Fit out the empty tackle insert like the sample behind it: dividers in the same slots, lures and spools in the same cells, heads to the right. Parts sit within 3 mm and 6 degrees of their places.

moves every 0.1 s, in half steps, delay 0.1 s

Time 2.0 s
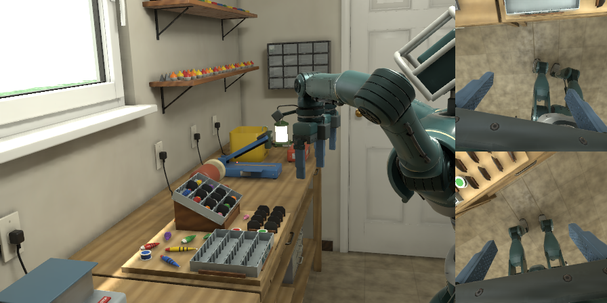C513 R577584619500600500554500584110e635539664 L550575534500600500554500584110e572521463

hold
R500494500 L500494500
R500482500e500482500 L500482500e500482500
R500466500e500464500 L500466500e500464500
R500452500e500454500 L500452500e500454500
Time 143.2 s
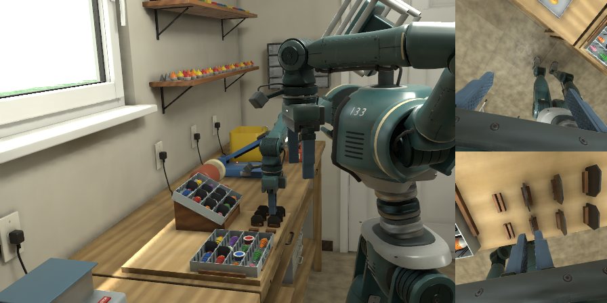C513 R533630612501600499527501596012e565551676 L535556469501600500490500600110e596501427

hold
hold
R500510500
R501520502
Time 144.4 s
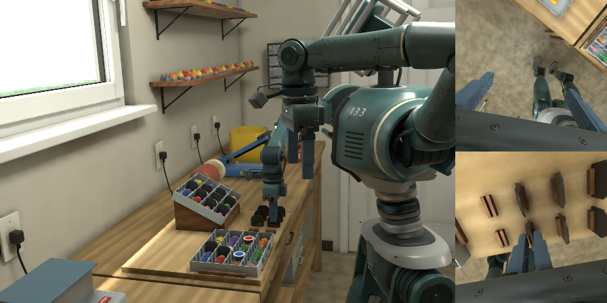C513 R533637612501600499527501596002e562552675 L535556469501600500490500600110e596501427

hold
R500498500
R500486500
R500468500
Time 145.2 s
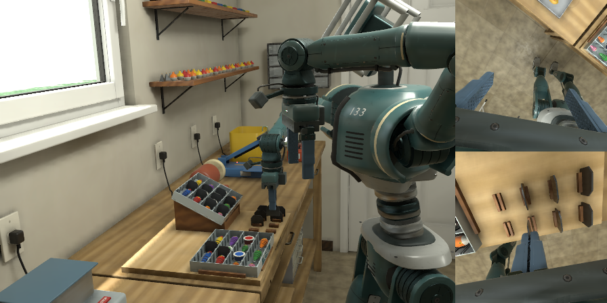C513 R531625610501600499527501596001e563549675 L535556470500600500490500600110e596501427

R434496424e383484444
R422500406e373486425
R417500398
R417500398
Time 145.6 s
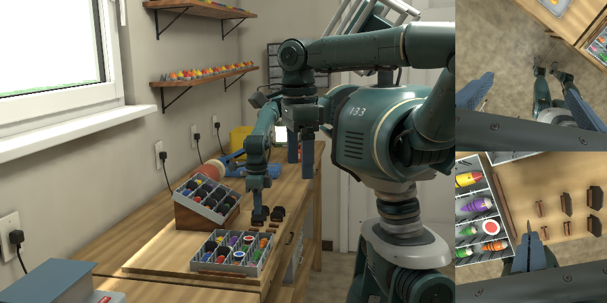C513 R515624591501600500527500596001e536546659 L535556469501600500490500600110e596500427

R418500399
R420500403
R441506428
R460512454
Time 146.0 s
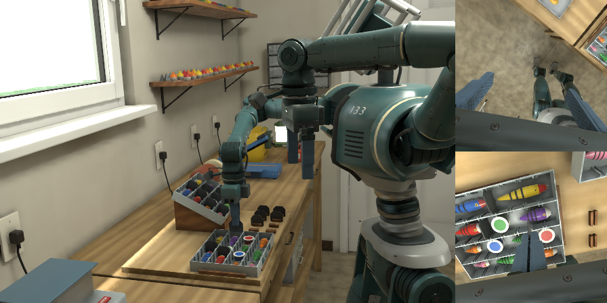C513 R499625572501600500527500596001e521547640 L535556469501600500490500600110e596500427

R478516478
R492516493
R500510500
hold
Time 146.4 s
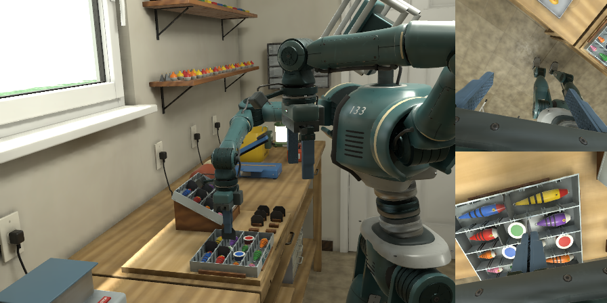C513 R497628569501600500527500596001e519549636 L535556469501600500490500600110e596500427

hold
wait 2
R500502500
R500506500500498500500
R500508500
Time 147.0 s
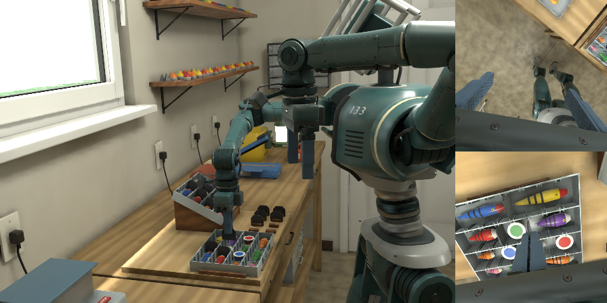C513 R497628569501600500527500596001e519549636 L535556469501600500490500600110e596500427

R500510500
R500510500
R500510500
R500510500
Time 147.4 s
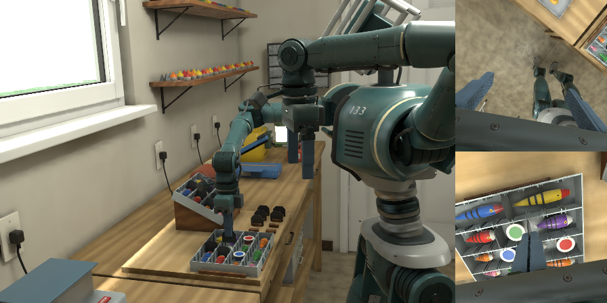C513 R497630569501600500526500597001e519551636 L535556469501600500490500600110e596500427

R500510500
R500510500
R500510500
R500510500
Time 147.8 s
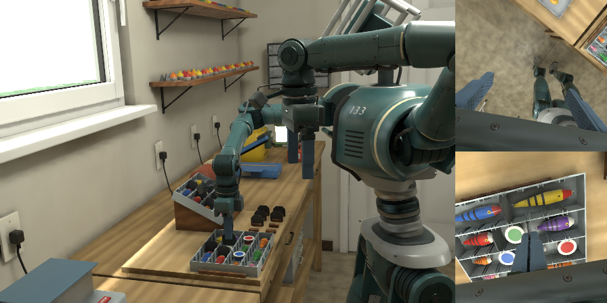C513 R497633569501600500526500596001e519552636 L535556469501600500490500600110e596500427

R500510500
R500510500
R500510500
R500510500
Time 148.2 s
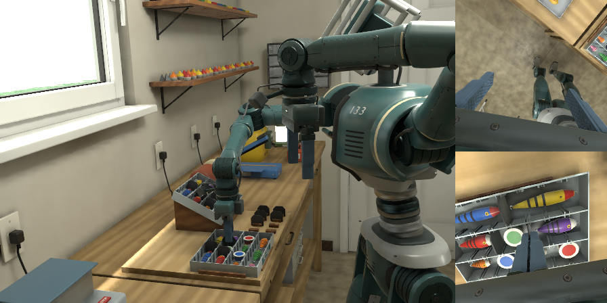C513 R497635569501600500526500597001e519553635 L535556469501600500490500600110e596500427

R500510500
hold
hold
R500502500500500500511
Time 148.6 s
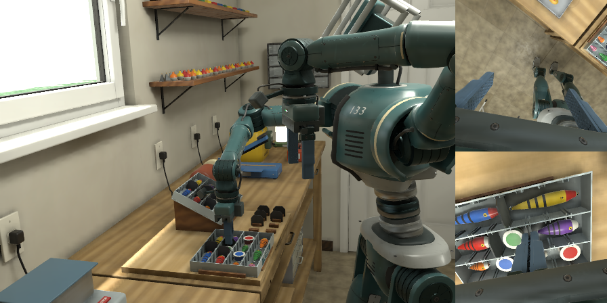C513 R497636569501600500526500597001e519553635 L535556469501600500490500600110e596500427

hold
hold
hold
R500496500
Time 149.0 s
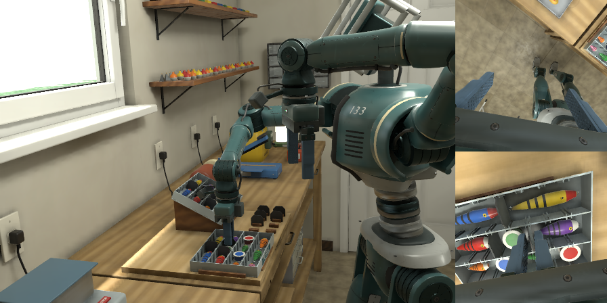C513 R497636569501600500526500597012e519554635 L535556469501600500490500600110e596500427

R500484500e499484503
R500472500 Le501502502
R500466500
R500470500
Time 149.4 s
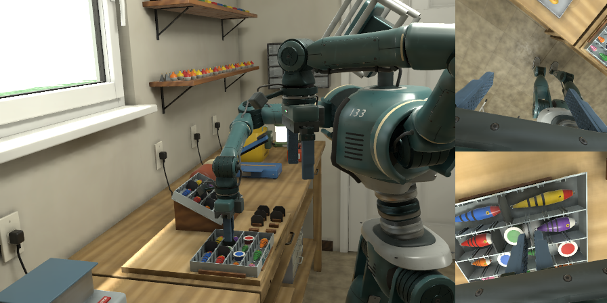C513 R497631569501600499526500597012e519549635 L535556469500600500490500600110e597500427

R503486505
R505492513
R519498542
R534500573
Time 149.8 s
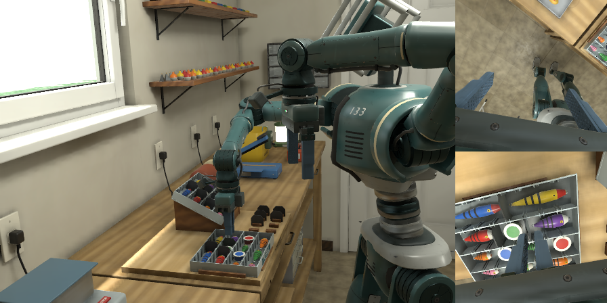C513 R500629575501600500526500596012e521548640 L535556469501600500490500600110e597500427

R544502595
R551502607
R552500608
R552500608
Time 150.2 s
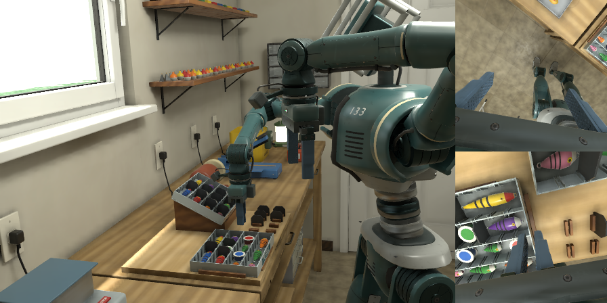C513 R509629595500600499526501597012e537548660 L535556469501600500490500600110e597500427

R550502605
R547504595
R533506566
R518508536
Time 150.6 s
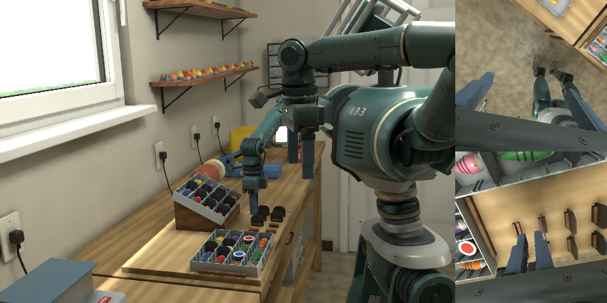C513 R519630615500600499526501597012e558549673 L535556470501600500490500600110e596500427

R506506515501502497500
hold
hold
hold
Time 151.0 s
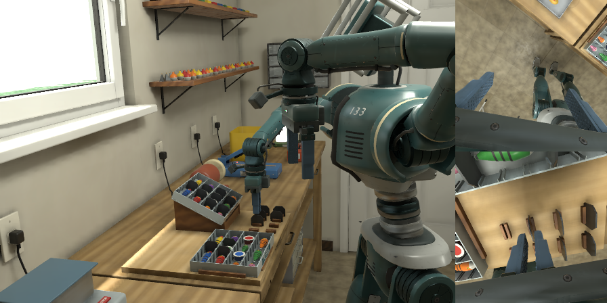C513 R520630616501600499527501596012e560549674 L535556469501600500490500600110e597500427

R498510501501500502500
R498520501
R500526500
R500526500
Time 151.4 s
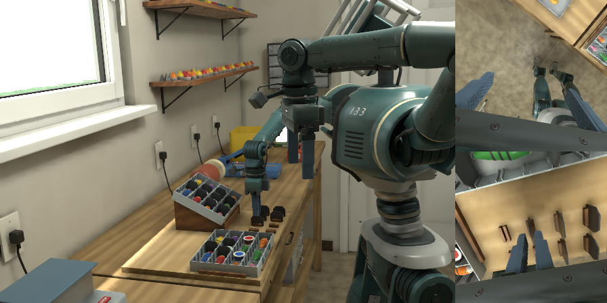C513 R520634616501600499527500596012e558550673 L535556469501600500490500600110e597500427

R500520500
R500510500
R500504500
R500502500500500500488
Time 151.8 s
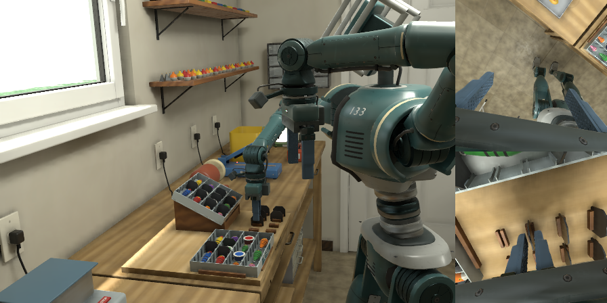C513 R520637616501600499527501596012e557551673 L535556469501600500490500600110e597500427

hold
hold
hold
R500498500
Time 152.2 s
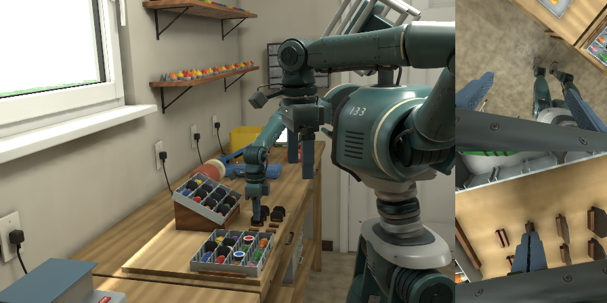C513 R520637616501600499527500596001e557551673 L535556469501600500490500600110e597500427

R500484500
R500466500
R499442498
R498426492
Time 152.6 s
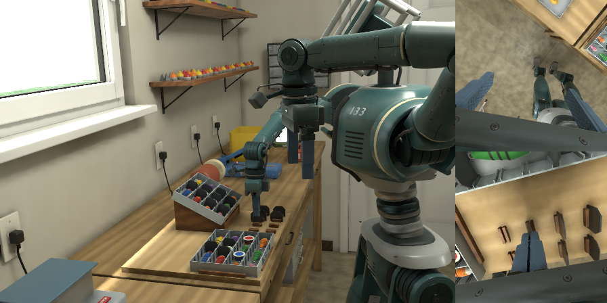C513 R520630616501600499527501596001e560550674 L535556469501600500490500600110e596500427

R493434467e481478490
R485458437e441478473
R476480405e402478448
R472494385
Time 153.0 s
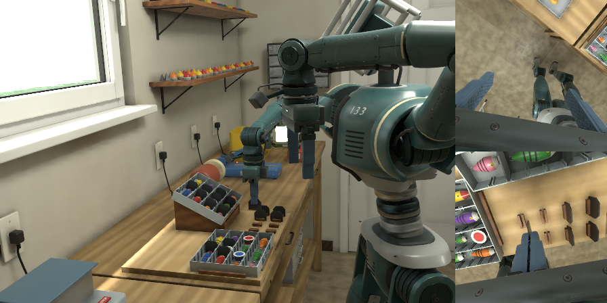C513 R517620603501600500527500596001e549545668 L535556469501600500490500600110e596501427

R469500375
R470502373
R470500373e409496395
R469500375e423496387
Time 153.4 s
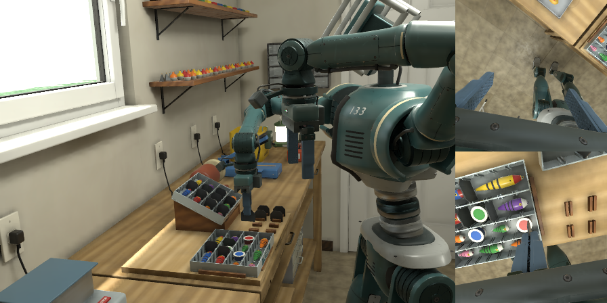C513 R510620577501600500527499596001e526544647 L535556469501600500490500600110e596500427

R470504374
R472510378
R474524397
R480538420
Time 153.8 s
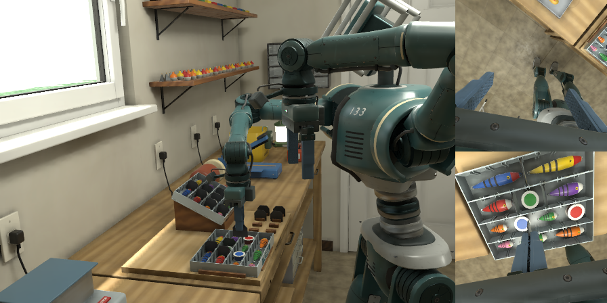C513 R503623549501600500527499596001e514547622 L535556469501600500490500600110e596500427

R489536456
R495524487
R497510499
hold
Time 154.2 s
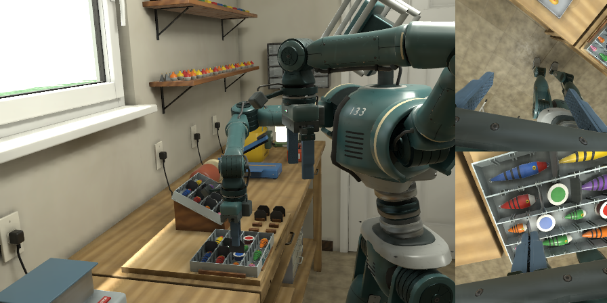C513 R502628546501600500527500596001e512550616 L535556469501600500490500600110e597500427

R500500500
hold
hold
R499502503
R500506500
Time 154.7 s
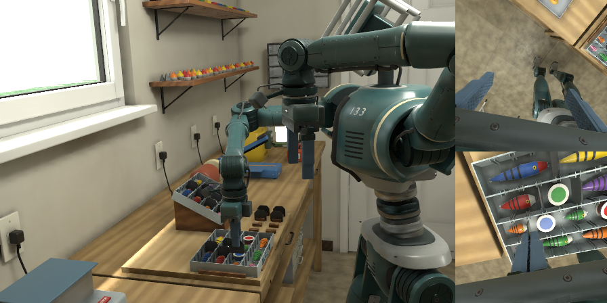C513 R502628546501600500527500596001e512550616 L535556469501600500490500600110e597500427

R500508500
R500510500
R500510500
R500510500
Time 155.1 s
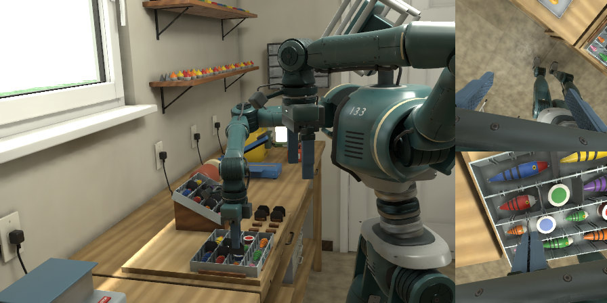C513 R502630546501600500527500596001e512551616 L535556469501600500490500600110e597500427

R500510500
R500510500
R500510500
R500510500
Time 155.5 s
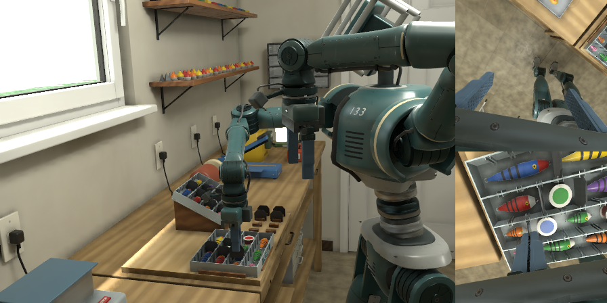C513 R502632546501600500527500596001e512553616 L535556469501600500490500600110e597500427

R500510500
R500510500
R500510500
R500510500
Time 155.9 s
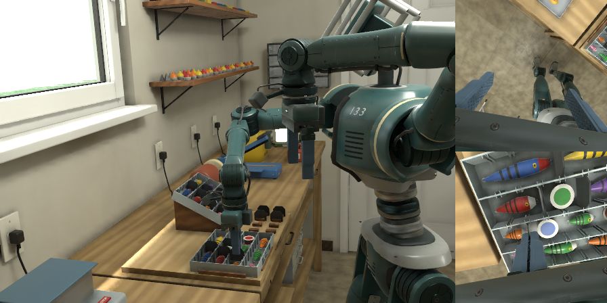C513 R502634546501600500527500596001e512554615 L535556469501600500490500600110e597500427

R500510500
R500510500
hold
R500502500
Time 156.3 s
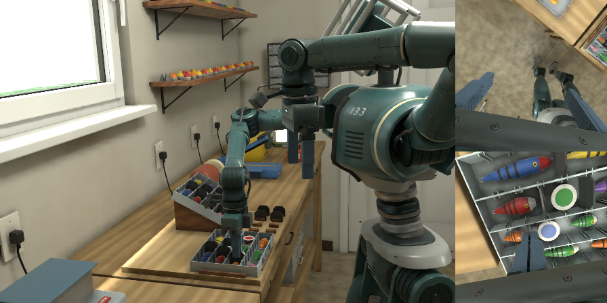C513 R502636546501600500527500596001e512555615 L535556469501600500490500600110e597500427

hold
hold
R500500500500498500511
hold
hold
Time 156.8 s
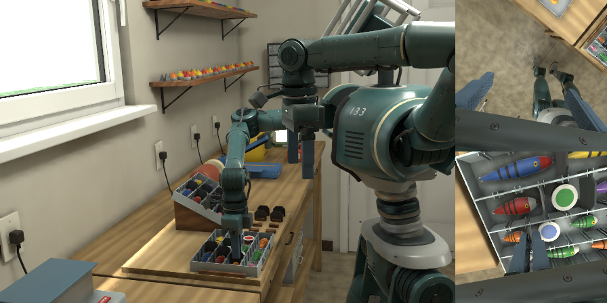C513 R502636546501600500526500597012e512555615 L535556469501600500490500600110e597500427

hold
R500492500
R500478500
R500466500
R500458500
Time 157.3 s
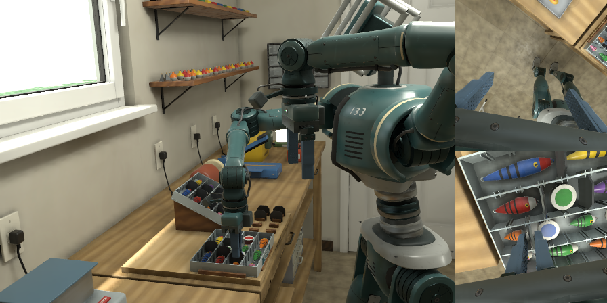C513 R502633546501600500526500597012e512553616 L535556469501600500490500600110e597500427

R504466511
R513484527
R523498553e512484553
R535502586
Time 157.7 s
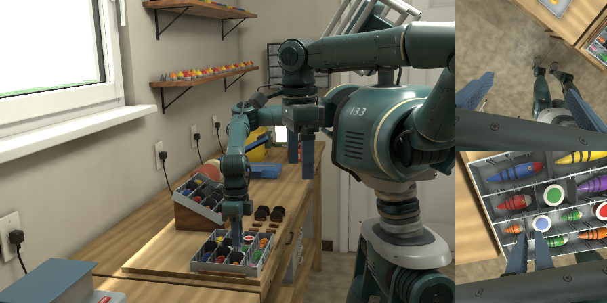C513 R504627550501600500526500597012e514549623 L535556469501600500490500600110e597500427

R543500604
R548500613500502500500
R550502614
R549500612
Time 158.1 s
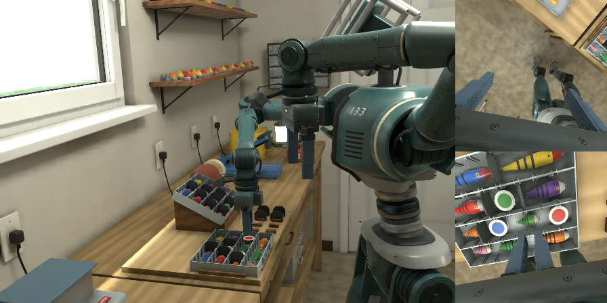C513 R514627572500600499527501596012e524547645 L535556469501600500490500600110e596500427

R549500615
R549500615e602498596
R548502613e616496591
R548500613e636508582
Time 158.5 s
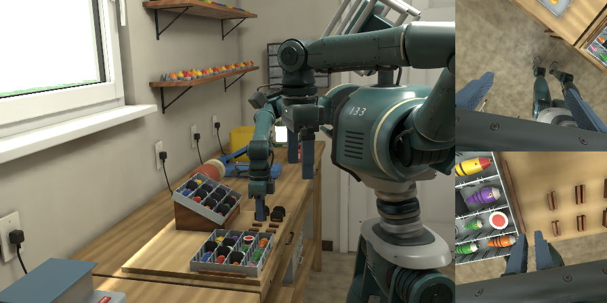C513 R524627596500600499527501596012e547547667 L535556469501600500490500600110e596500427

R548504610
R546510607
R536512585
R523514553
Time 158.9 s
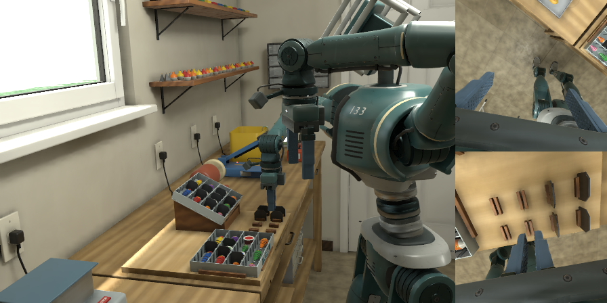C513 R534628619500600498527501596012e577550679 L535556469501600500490500600110e596500427

R509512525
R501506511
hold
R500500500
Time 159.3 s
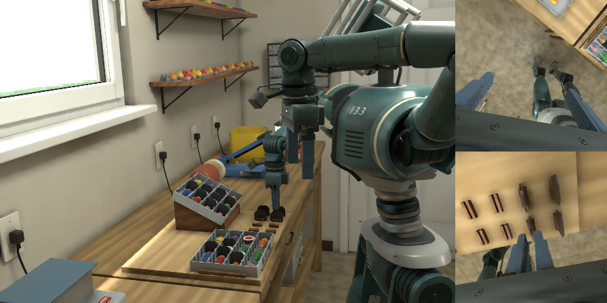C513 R536630624501600499527501596012e581551679 L535556469501600500490500600110e596500427

hold
R500506500
R502514499
R503522501
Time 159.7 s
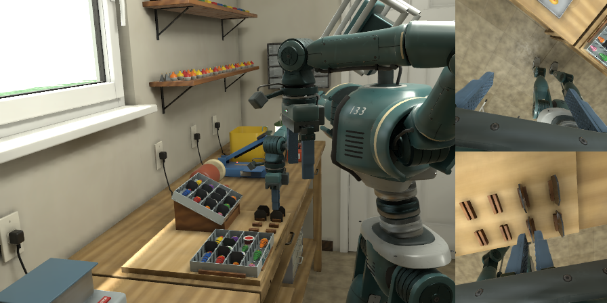C513 R536632624501600499527501596012e580551679 L535556469501600500490500600110e596500427

R500526500
R500522500
R500514500
R498508501
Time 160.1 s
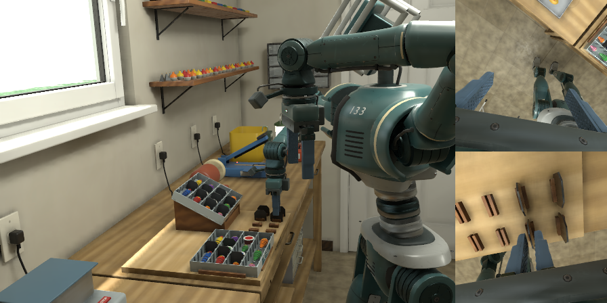C513 R537636624501600499527501596012e578551679 L535556469501600500490500600110e596500427

hold
R500500500500500500488
hold
hold
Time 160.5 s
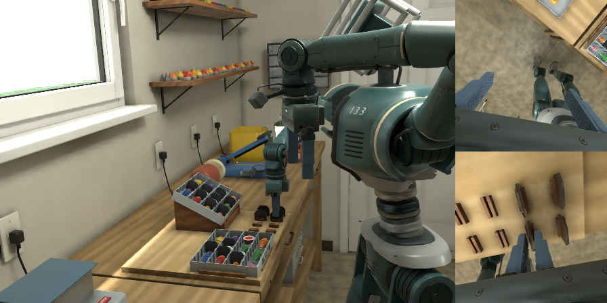C513 R536637624501600499527501596002e578551679 L535556469501600500490500600110e596500427

hold
R500492500
R500478500
R499456498
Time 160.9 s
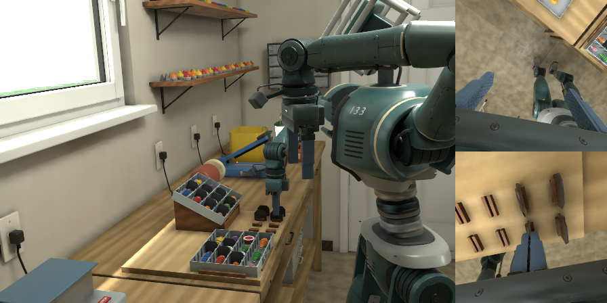C513 R536634624501600499527501596001e579551679 L535556469501600500490500600110e596500427

R500430496
R492426482
R481446458
R466470427
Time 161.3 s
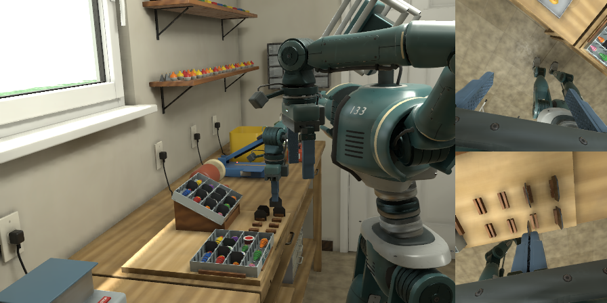C513 R534621620500600499527501596001e578550679 L535556469501600500490500600110e596500427

R454488402
R448498387
R447500381e347482421
R447500381e365484406
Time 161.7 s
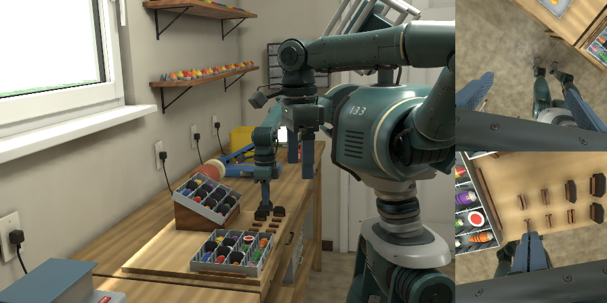C513 R524619597501600500527500596001e546546667 L535556469501600500490500600110e596500427

R445500382e381488399
R445502382e402498395 Le499496498
R448506383e418502395
R452518394e435514397
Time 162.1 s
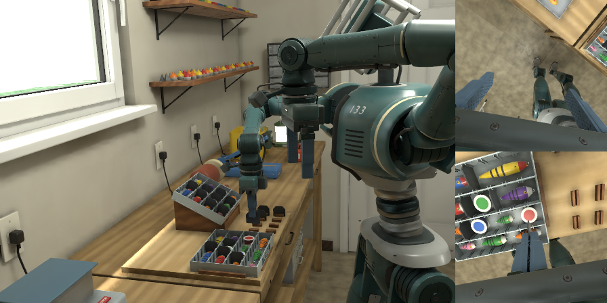C513 R512620572501600500527500596001e523545643 L535557469501600500490500600110e596500427

R461532414
R476538445
R486530476498498501500
R494518494
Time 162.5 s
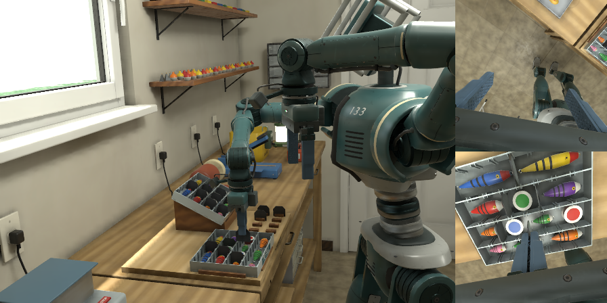C513 R506627559501600500526500596001e516550630 L535556469501600500490500600110e596500427

hold
hold
hold
R498502501
R498504501
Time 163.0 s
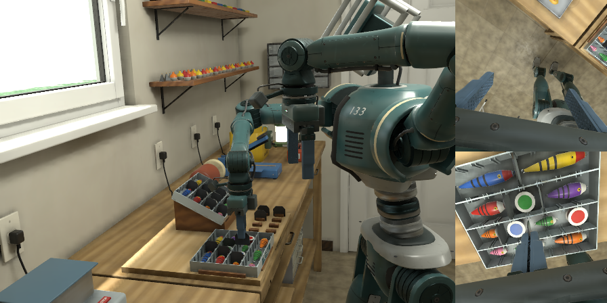C513 R506628559501600500526500597001e516550630 L535556469501600500490500600110e596500427

R498506501
R498508501
R500510500
R500510500
